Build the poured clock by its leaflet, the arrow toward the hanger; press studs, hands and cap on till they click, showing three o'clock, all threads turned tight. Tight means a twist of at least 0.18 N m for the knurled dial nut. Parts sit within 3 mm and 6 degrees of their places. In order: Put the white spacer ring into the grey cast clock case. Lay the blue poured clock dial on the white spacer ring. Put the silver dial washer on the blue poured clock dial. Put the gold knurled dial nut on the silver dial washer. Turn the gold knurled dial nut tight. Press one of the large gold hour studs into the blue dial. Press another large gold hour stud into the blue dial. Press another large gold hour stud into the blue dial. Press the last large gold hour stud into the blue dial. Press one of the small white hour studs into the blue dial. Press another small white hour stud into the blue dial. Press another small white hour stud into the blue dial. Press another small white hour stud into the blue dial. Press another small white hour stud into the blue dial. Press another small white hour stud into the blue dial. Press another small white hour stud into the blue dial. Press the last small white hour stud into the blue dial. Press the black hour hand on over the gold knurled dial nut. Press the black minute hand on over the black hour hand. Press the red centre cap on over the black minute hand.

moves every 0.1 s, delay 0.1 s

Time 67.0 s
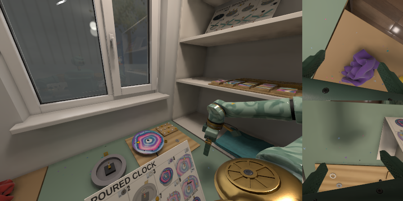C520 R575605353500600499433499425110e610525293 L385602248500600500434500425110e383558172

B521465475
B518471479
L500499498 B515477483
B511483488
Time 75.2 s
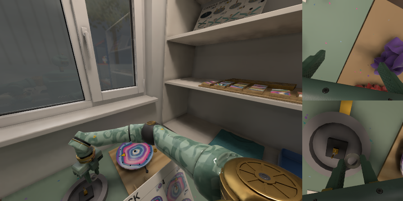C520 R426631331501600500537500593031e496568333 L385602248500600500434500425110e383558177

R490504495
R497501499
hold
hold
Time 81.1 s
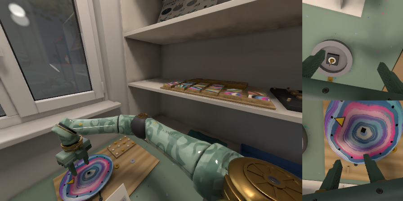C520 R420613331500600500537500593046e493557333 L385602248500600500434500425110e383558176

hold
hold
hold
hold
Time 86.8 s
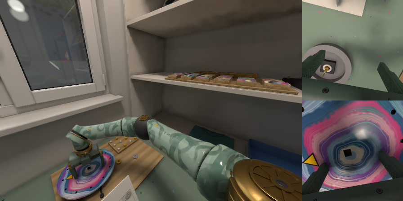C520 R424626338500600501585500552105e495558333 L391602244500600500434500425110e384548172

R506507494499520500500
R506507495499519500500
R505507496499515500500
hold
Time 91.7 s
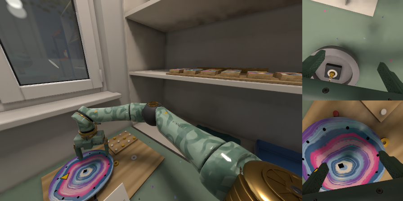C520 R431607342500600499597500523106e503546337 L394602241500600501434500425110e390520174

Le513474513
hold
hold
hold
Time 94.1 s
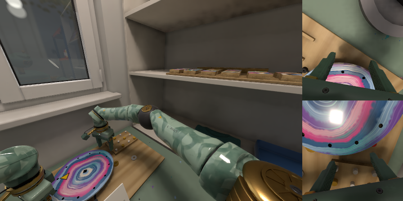C520 R434617364501600501406501533071e499548335 L411615299500600500406500533070e403541230

hold
hold
R500499498 L502504504
R499500497 L503509508
R499507497 L503514508501500500500
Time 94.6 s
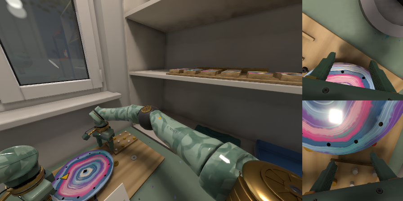C520 R434617365501600501406500533071e499549335 L411616300500600500406500533070e404542231

R499514497 L502517504
R500515497 L501516502
R500511497 L501511502500500500500
R500505496 L502505503
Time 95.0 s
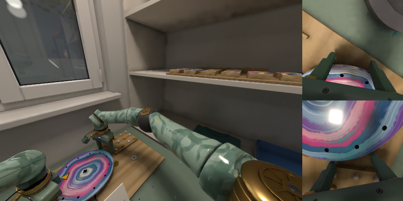C520 R434621363501600501406500533071e499551334 L412623302500600500406500533070e405547233

R499501494 L502501504
R498499494 L503499506
R497499491 L504499508
R496500490
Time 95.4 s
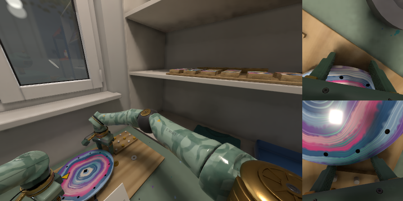C520 R434623363501600502406500534071e499552335 L412624304500600499406500533070e407549235

R496500489498499501500
hold
hold
R495490489 L504490505
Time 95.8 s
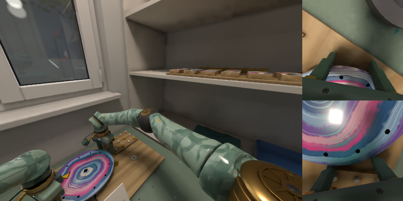C520 R434623363501600503406500534071e499552335 L412624304499600499406500534070e407549235

R495480487 L503480504502500499500
R497472482498503501500 L497470501502504499500e497481496
R498470476497508501500 L490468497501509499500
R498471469497512501500 L483469494501512499500
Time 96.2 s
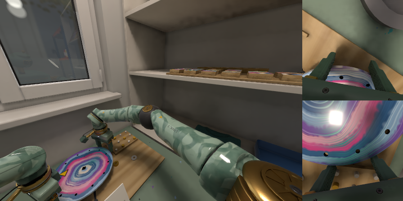C520 R434616362501600503407500536071e501547336 L410618303499600499407500536070e406545233

R496475463498514501500 L478474491501514499500
R493482455498515501500 L475481486501516499500
R490488450497515501500 L473489482501516498500
R488493448497516501500 L473494481501516498500
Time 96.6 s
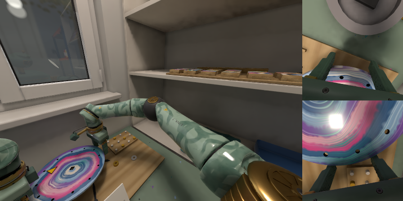C520 R434607350501600503416499554072e504540337 L399608297499600499416499554071e400541226

R487496447498516501500 L474497482501517498500
R486497446498516501500 L475498482501517499500
R485497446498516501500 L476498483501517499500
R484497445498516502500 L478498483501517498500e492502485
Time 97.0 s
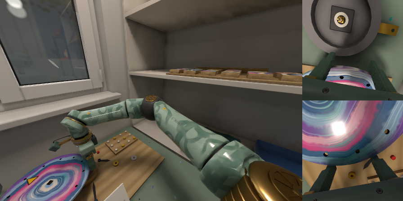C520 R431606331502600502431500572072e501539335 L384607287499600499430500572071e394543216

R482497445498516502500 L479498484501517498500
R481497446499517502500 L480498485501517499500
R480496446499517502500 L481499486501518498500
R479496446499517502500 L483499486501518498500
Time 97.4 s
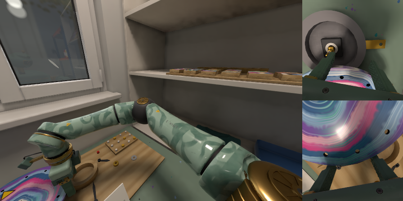C520 R426606310503600501449500586072e493539330 L370607278499600499448500585072e390544209

R478496446499517502500 L484499487501518498500
R476497447499517503500 L486499487501518498500
R475498449500516503500 L487500488500517498500
R476501457500513503500 L492504487500513498500
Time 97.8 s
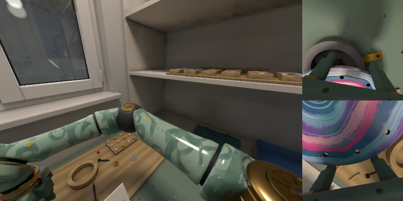C520 R419606286504600500472501596072e480541316 L356607269499600500472500596072e388548203

R477504468500508504500 L496508487500509498500
R478505478 L500509488
R481505484 L503508491
R485502491 L508505497
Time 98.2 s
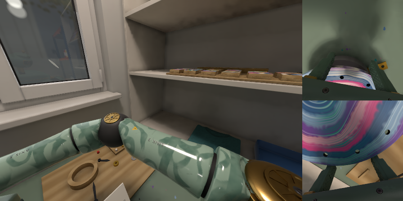C520 R414609273504600500480501598072e474544307 L350610262498600499479500598072e387550199

hold
hold
hold
hold
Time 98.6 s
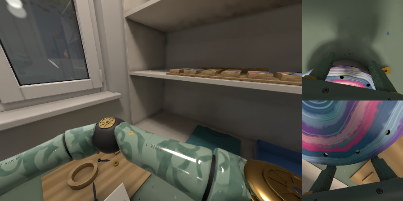C520 R413610272504600500481501598072e474545307 L349611260498600499480500598072e387551198

R492497502501503503500 L513502509501504496500
R494499504502503503500 L513504512502504496500
R495504504502503503500 L511508511
R495508502501502503500 L510511507
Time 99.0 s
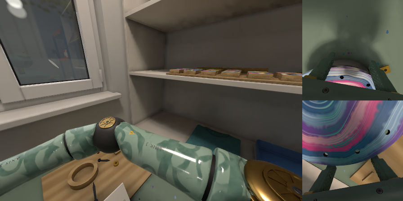C520 R414611272504600500482500598072e474545307 L349612262499600500481500598072e387551200

R494510501 L509513504
R494510501 L509511504
R494508501 L509510504e501502503
R494507501 L509509504
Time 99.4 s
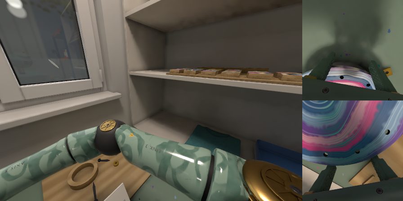C520 R414616273504600501482500598072e474548307 L349617262500600501482499598072e388554201

R494505501 L508507503
R494504500 L509506503
hold
R494499501
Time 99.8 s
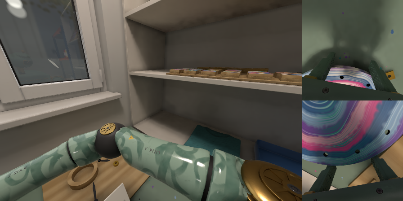C520 R414619273504600501482500598072e474550307 L349621262500600501482499598072e388555202

hold
hold
R494500501 L508502503
R493503501 L508505503
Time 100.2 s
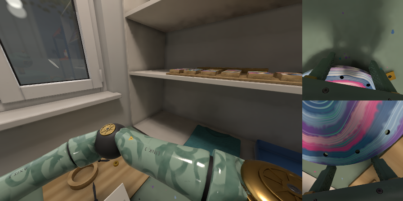C520 R414620273504600501482500598072e474550307 L349621262500600501481499598072e388555202

R494504500 L508506503
R494503501 L509506503
R494502501 L509504503
R494501501 L508503503
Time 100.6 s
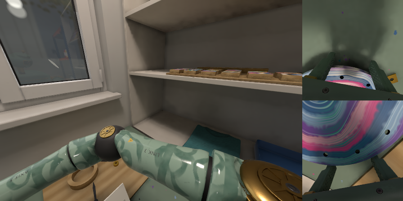C520 R414622273504600501482500598072e474552307 L349624262500600501481499598072e388557202

R494501501 L508503504
R494501501 L509503504
hold
L508500503
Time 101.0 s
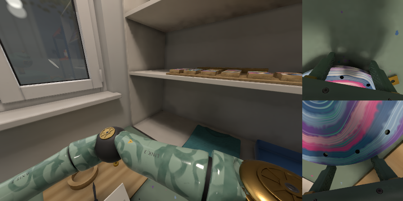C520 R414624273504600501482500598072e474553307 L349625263500600501481499598072e388558202

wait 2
R494498500 L509501503
R494499500
L508501503
hold
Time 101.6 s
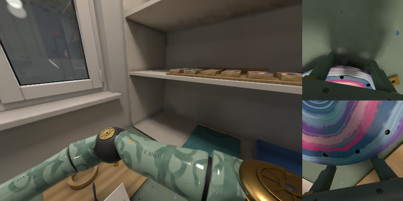C520 R414624273504600501482500598072e474553306 L349626262500600501481499598072e388558202

hold
R502498502 L501500502
R508496503 L495499501
R511487503 L491491499
R509476502e506488511 L493480498
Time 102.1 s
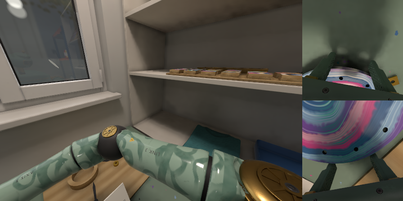C520 R416623274502600501483499599071e476551310 L347625263501600501483500598070e389558205

R510467509 L498469497
R514464518 L504463494
R522469531 L515463486
R530478541499500500500 L525466477e490476458
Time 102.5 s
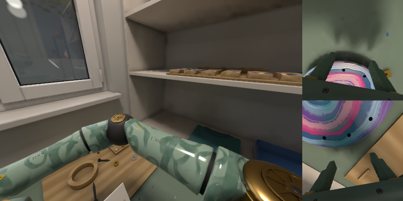C520 R421610279501600501483499599071e482543319 L348612261501600501483499599070e386551198

R532488544 L531473472499500500500
R530495542 L532480472
R524499532 L525487478
R517500523 L518492484
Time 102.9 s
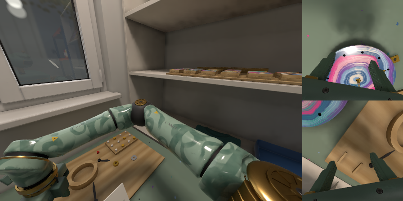C520 R432605295500600500483500599071e494540330 L358602251500600501483499599070e384545183

R509500512 L510496491
R503500504
R501500500500500500500
hold
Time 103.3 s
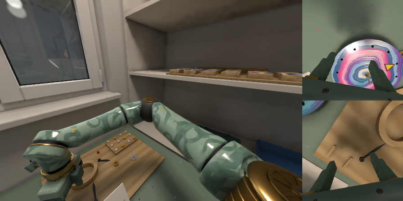C520 R436605301501600500483500599071e499540334 L363600247500600500483500599070e384543178

hold
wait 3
L501499500
hold
hold
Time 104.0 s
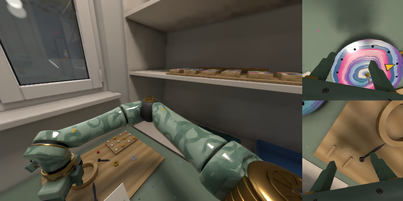C520 R436605301501600500483500599071e500540335 L363600247501600500483500599070e385543178

hold
R500497500 L501497499
R500491500e501491497 L501490499500500501500e502498499
R501483499e503482494 L501482499e504494500
R502476499501500501500e504475492 L501476499e506488501
